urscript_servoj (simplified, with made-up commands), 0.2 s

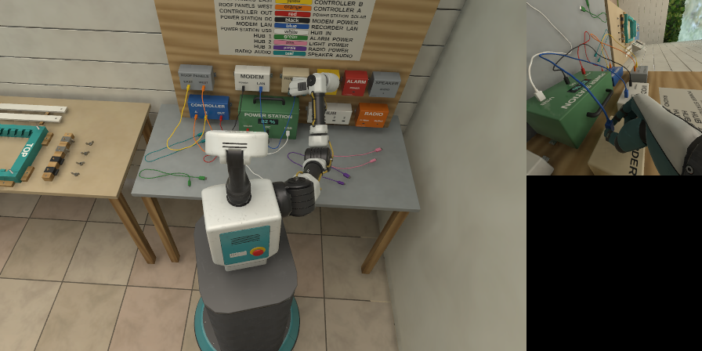R joints 53 29 78 59 -88 -93, 662 -362 1107, 69 -11 -71, 13 99 -3, 2, tips 20 37 123, 15 62 126, 6 45 64, -10 43 57, -22 42 51. Torso joints 373. Base. Camera -548 52 2168, 59 -13 -80, -20 -98 1
servoj([0.9311, 0.5084, 1.3621, 1.0346, -1.5334, -1.6245])
rq_move(251)
set_thumb([0.020, 0.037, 0.123])
set_index([0.015, 0.062, 0.126])
set_middle([0.006, 0.045, 0.064])
set_ring([-0.010, 0.043, 0.057])
set_little([-0.022, 0.042, 0.051])
set_torso([0.373])
set_base([0.000, 0.000, 0.0000])

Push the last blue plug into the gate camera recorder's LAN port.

servoj([0.9434, 0.5022, 1.3430, 1.0272, -1.5345, -1.6321])
rq_move(255)
set_thumb([0.020, 0.043, 0.121])
set_index([0.016, 0.055, 0.124])
set_ring([-0.010, 0.043, 0.056])
set_little([-0.021, 0.041, 0.052])
set_base([0.000, 0.000, -0.0001])
